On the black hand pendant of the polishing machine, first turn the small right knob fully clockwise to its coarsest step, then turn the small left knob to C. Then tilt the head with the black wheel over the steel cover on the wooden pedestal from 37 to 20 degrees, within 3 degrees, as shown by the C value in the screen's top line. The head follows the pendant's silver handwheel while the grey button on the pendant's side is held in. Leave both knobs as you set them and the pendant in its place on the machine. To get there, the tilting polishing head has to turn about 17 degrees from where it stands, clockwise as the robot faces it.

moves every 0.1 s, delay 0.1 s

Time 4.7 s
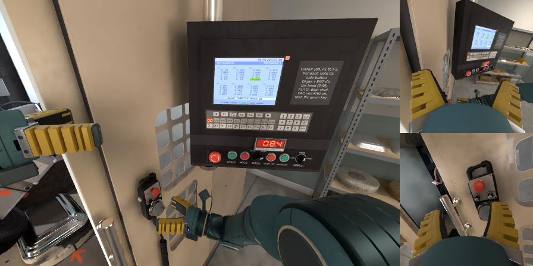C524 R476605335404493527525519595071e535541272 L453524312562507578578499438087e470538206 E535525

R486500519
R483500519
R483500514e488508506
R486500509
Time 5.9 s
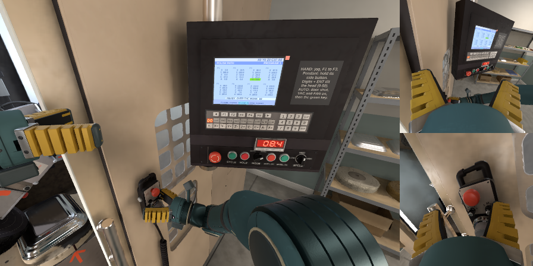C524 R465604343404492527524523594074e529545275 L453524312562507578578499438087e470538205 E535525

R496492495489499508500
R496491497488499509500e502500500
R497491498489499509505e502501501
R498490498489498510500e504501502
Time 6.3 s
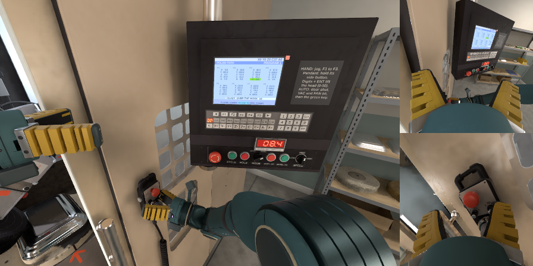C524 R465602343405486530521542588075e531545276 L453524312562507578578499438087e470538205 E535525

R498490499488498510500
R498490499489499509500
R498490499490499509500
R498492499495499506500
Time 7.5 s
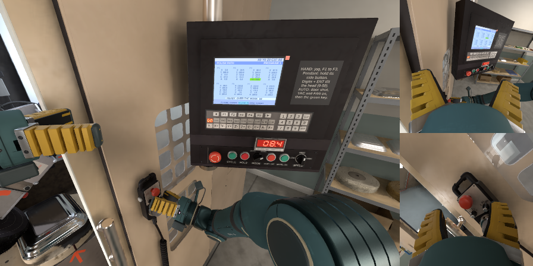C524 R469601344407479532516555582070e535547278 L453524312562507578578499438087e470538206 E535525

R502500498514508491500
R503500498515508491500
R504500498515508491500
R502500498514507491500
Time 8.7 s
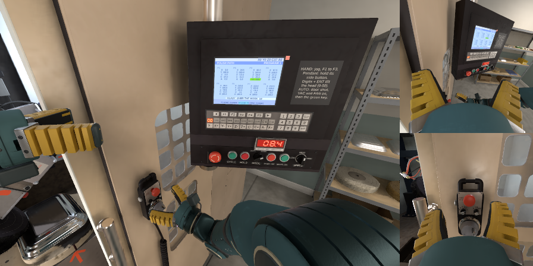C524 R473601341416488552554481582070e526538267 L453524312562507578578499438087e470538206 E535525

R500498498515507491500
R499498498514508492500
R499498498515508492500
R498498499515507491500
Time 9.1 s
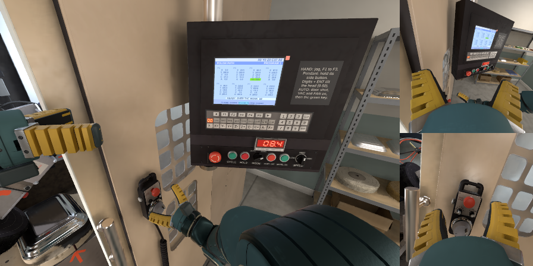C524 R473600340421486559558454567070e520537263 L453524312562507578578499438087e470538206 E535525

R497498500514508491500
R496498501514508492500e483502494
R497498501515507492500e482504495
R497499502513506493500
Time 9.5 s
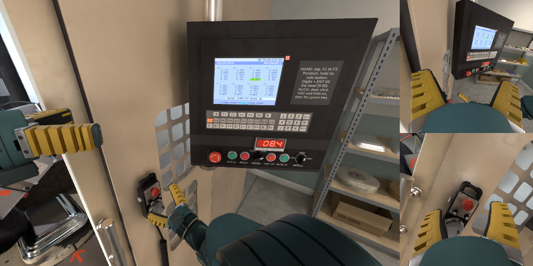C524 R472599340425483564557434548070e514538261 L453524312562507578578499438087e470538206 E535525

R498500502510506494500
R499500501508504495500
R499500500506503497500
hold
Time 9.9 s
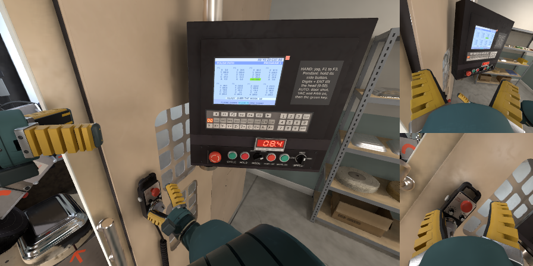C524 R471599341428480567554423534070e510539260 L453524312562507578578499438087e470538206 E535525

hold
hold
R493500504500501499500
R487500508
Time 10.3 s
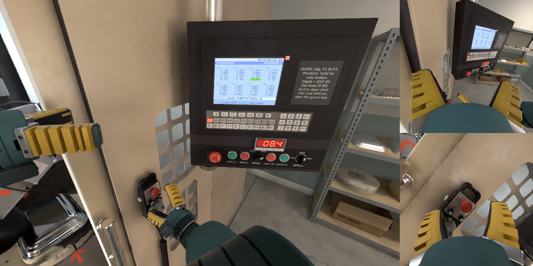C524 R471599341429479567554422532070e509540260 L453524312562507578578499438087e470538206 E535525

R486501509500501500500
R490500507
R494499505
R496498504
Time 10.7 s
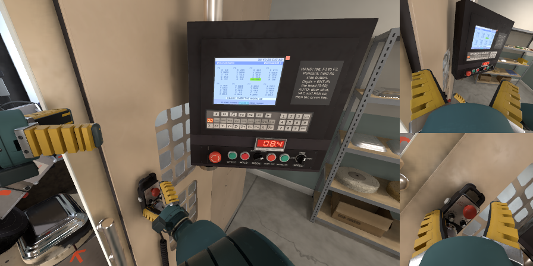C524 R466599344430479568554422531070e508541261 L453524312562507578578499438087e470538206 E535525

R499496504
R502494505
R504493506498500501500
R505492507496501503500
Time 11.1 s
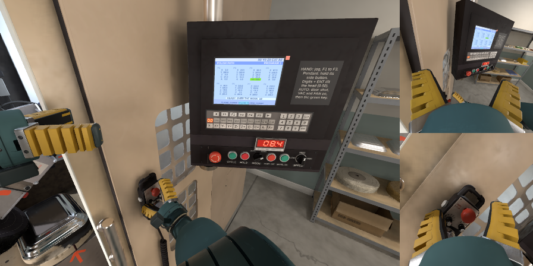C524 R465598346430479568554422532072e508541261 L453524312562507578578499438087e470538206 E535525

R506494508493501506500e506497500
R507497510490501509500e507498502
R507501511487501510500e509498504
R507502511487502510500
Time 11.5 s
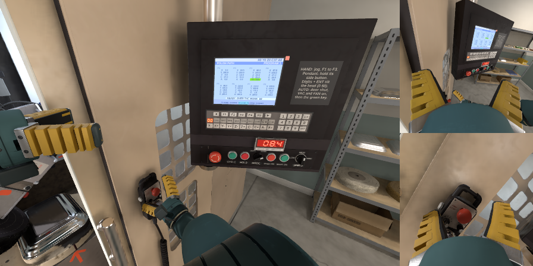C524 R467597348431483570561433543074e512539262 L453524312562507578578499438087e470538206 E535525

R507503510487502510500
R507503510487502510500
R507504510486502510500
R507505510486502510500
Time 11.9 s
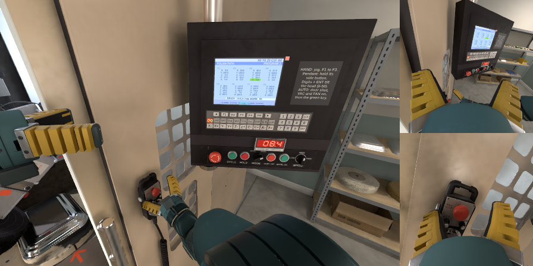C524 R468598350433487573568451554074e516539263 L453524312562507578578499438087e470538206 E535525

R506507509487502510500
R505507508487502509500
R502506503491502505500
R498506498496502502500
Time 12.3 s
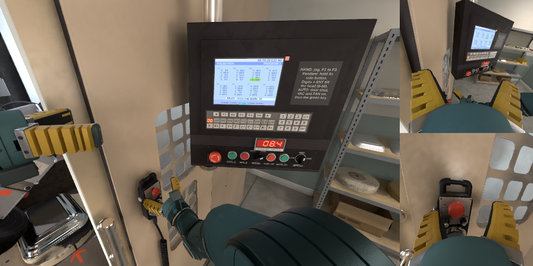C524 R469600352435494576575476562073e521538265 L453524312562507578578499438087e470538206 E535525

R497509497497501502500
R498512498495501503500e495504503
R499510500494500504500e498504503
R501508501495500504500
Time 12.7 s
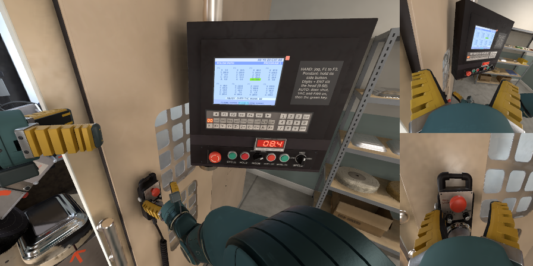C524 R468604350436496577576483562070e519539265 L453524312562507578578499438087e470538206 E535525

R503505504496500503500
R505502507497500502500
R506502508495500503500
R506502508493500505500 L500501500500500500460
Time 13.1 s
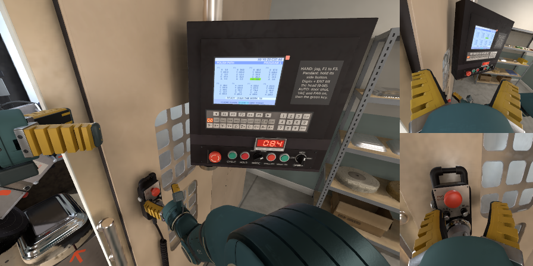C524 R469606352436498577577491564072e522540267 L453524312562507578578499438087e470538206 E535525

R506505508490501507500 L501505502499500502460
R506507507486501510500 L502509504497499505460
R505508506485502510500 L503514505495498508500
R505509506484502510500 L503519506494498510460
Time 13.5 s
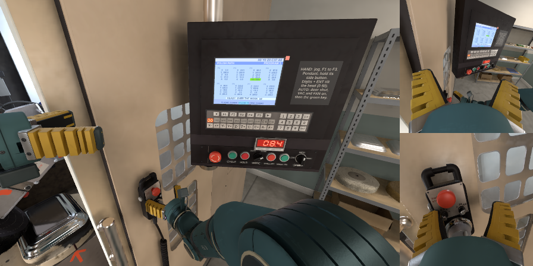C524 R470608353435502576576511564075e526540270 L453527313561512579579501439071e472537207 E535525

R504510505484502510500 L504525507493498512460
R503510504484501510500 L504530509492497515460
R503511503484501510500 L504531509491497516460
R503511503484502510500e508502505 L503531509491497516465
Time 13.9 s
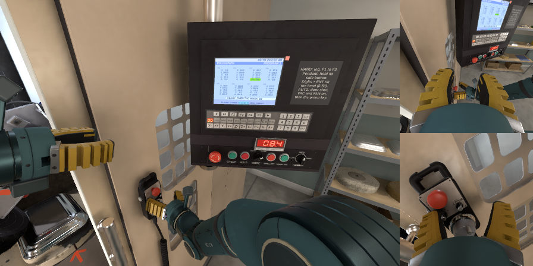C524 R469610352434509575572537559075e531541272 L455538315554531578580511441023e477536209 E535525

R502511502484501510500e508502505 L502531509491497516500
R501511501484501510500 L502531509490497516500
R501511501484501509500 L503530509490497516500e508498505
R501511500485501509500 L502531509491497516500e503500502
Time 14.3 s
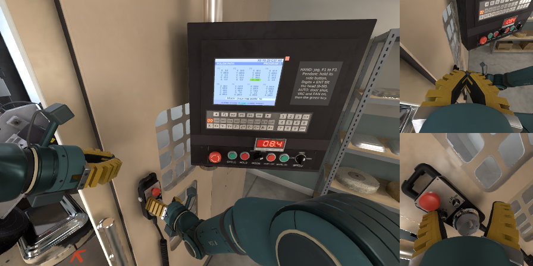C524 R468613351432515572564560548075e535542273 L456551318540553575579522442000e483534212 E535525

R501509501490501505500 L500530509491497516500e500500501
R502506502 L501531510491497516500e502497504
R500501499 L501531510491497516500e502496505
R498497495 L500530509491497516500e499496506
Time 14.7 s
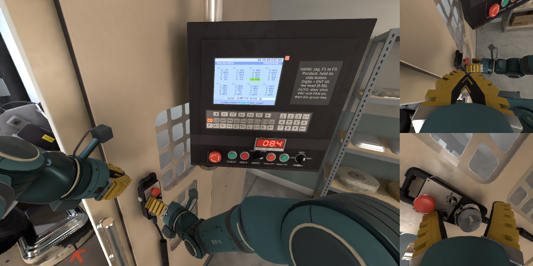C524 R468614350431518570559570541074e537541273 L456565322522570568575533442000e483533214 E535525

R502496492 L499529508491497516500e497495507
R507497489501500500500 L499530508491497516500e497493511
R511499490504496502500 L499529509492497515500e499491514
R511500492506493503500 L498528509492497514500e499490516
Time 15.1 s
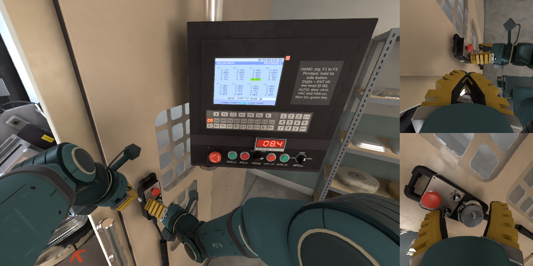C524 R470612346431517570560569541070e539539271 L456578325501581558568542440000e482530218 E535525

R506500496504495502500 L499516506495498509500e492494508
Le483499499
Le479501495
L499500499500500500500e477502495
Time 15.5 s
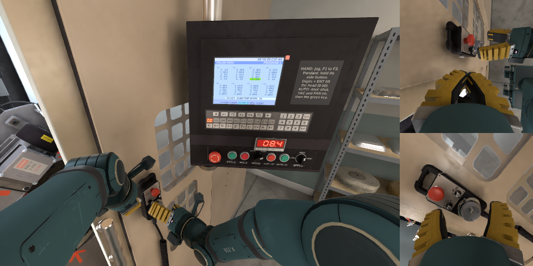C524 R472612345427513567556568548070e542540272 L455583327491584553565545439000e475529219 E535525

R503501500501499501490 L500504502499499502500e483500500
R507502498504496502500 L498515506495498508500e502493514
R510503496507493503500 L497524508493498513500e520486528
R510505499507493504500 L497526509492498514500e523486531
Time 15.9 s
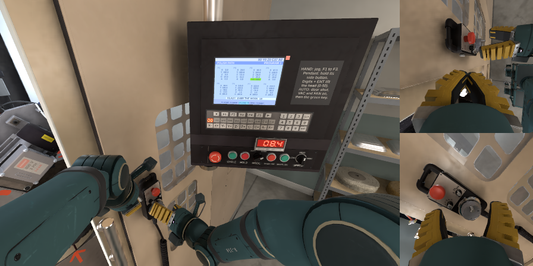C524 R474613344424509565553567553070e545542274 L455587329484586549562548438000e475526225 E535525

R506506501505494503500 L496523509494498511500e516488530
R501506501504495502460 L494522509497499506500e508491527
R500504501503497502460 L494521509499500502500e503492524
R500503501501499501469 L496517507e500495519
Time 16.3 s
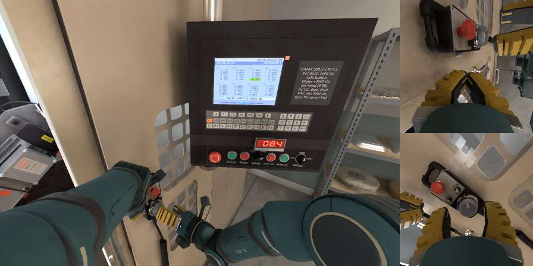C524 R476615344419501559545565562036e547546278 L453598333471586543557551435000e480522237 E535525

L497511505e500496513
R500499500 L498505502e500498506
Le500500501
hold
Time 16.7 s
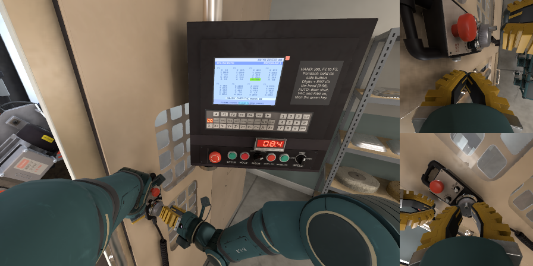C524 R476616344419500558545565562019e547546278 L451602334471586542557551435000e480521240 E535525

hold
hold
Le491499499
Le483499498
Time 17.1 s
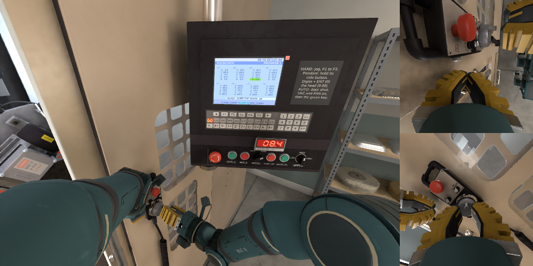C524 R476615344419500558545565562019e547546278 L451602334471586542557551435000e480521240 E535525

Le481500498
Le481501498
R499500502 L501501502e484500501
R495500504 L502502506e493498508
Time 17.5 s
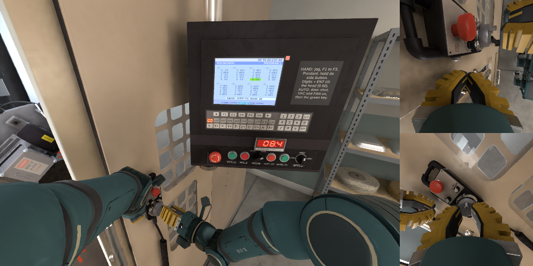C524 R476616344419500558545565562019e547546278 L451602334471586542557551435000e472521239 E535525

R493501506500499500500 L503503508500499500500e498497511
R493501506 L503503508e497498511
R494500504 L503502507e495498509
R495500503 L504500506e494499507
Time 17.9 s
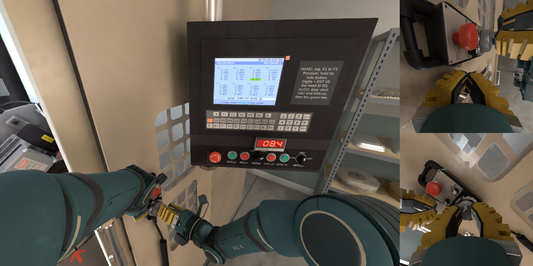C524 R473616346418500558544565562019e545548279 L452603337471586542557551436000e469520243 E535525

R497500502 L503499504e495499505
L502500503e497500502
Le499500501
hold
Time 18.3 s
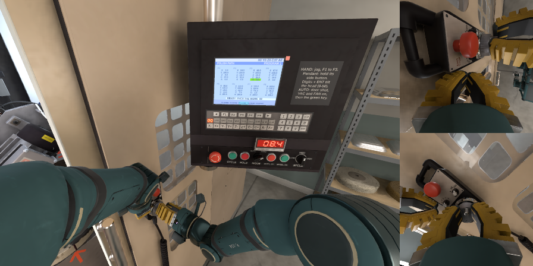C524 R472616347418500558544565562019e545548280 L453603339471586542558551436000e467519245 E535525

R501500501500500500487
hold
hold
hold
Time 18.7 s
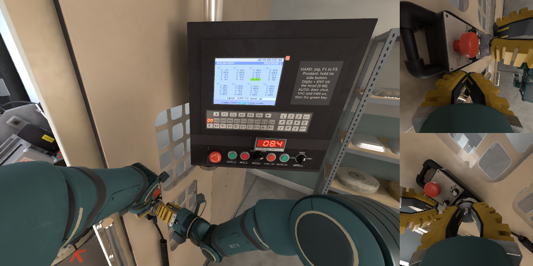C524 R472616347418500558544564562013e545548280 L453603339471586542558551436000e467519245 E535525

hold
hold
R500500500
R499499499
R498498498
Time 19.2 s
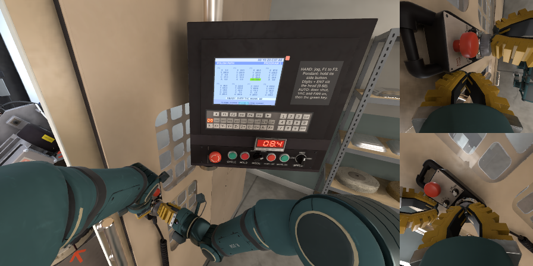C524 R472616347418500558544565562004e545548280 L453603339471586542558551436000e467519245 E535525

R497497496
R496498494
R495500493
R494503493500500500500
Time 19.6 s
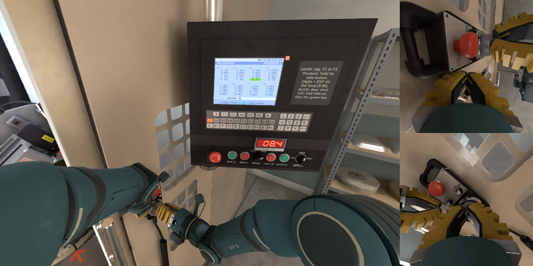C524 R471614346418500558544564562004e544547279 L453603339471586542558551436000e467519245 E535525

R495505494
R496507495
R497508496
R499509498
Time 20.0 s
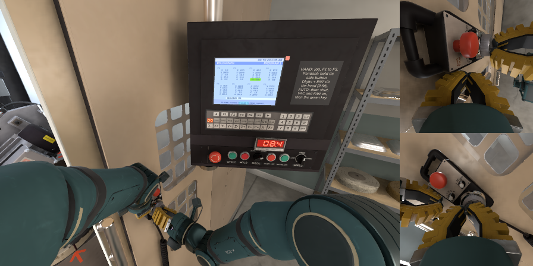C524 R469616343418500558544564563004e543547280 L453603339471586542558551436000e468519245 E535525

R501510501500500500496
R502510503
R504508506
R505506507
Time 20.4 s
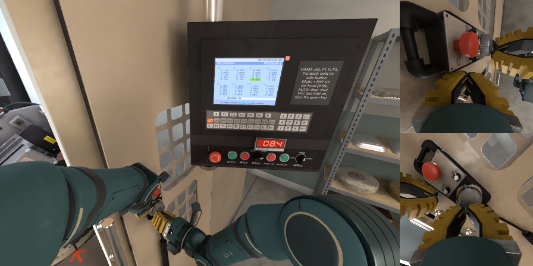C524 R468620342418500558544564563004e542550282 L453603339471586542558551436000e468519245 E535525

R506504508
R506502509500500500497
R507500511
R507496511
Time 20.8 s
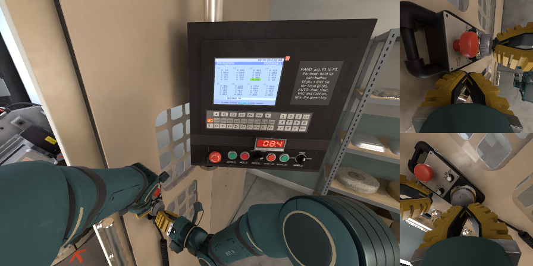C524 R470622345418500557544564563000e543552283 L453603339471586542558551436000e468519246 E535525

R506493510
R504490508
R503488505
R500488501500500500507
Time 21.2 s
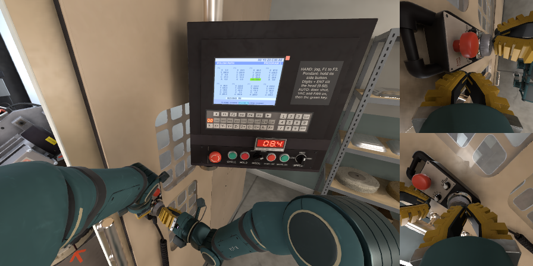C524 R472619348418500558544564563001e545551282 L453603339471586542558551436000e467519245 E535525

R498489498500500500497
R497492496
R496494495
R497497496
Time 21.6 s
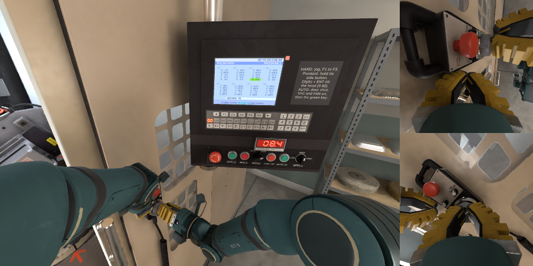C524 R472616347418500558544564563006e545548280 L453603339471586542558551436000e467519245 E535525

hold
hold
R500500500500500500500 L500500500500500500500
hold
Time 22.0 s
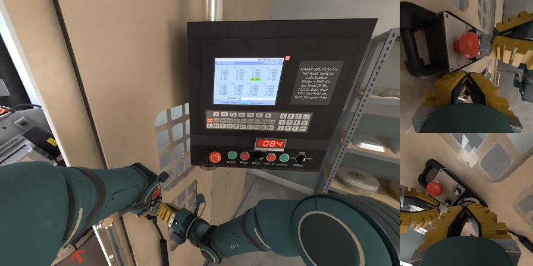C524 R472615346419500558545564563000e545547280 L453603339471586542558551436000e467519245 E535525

hold
hold
hold
R500500501500500500508
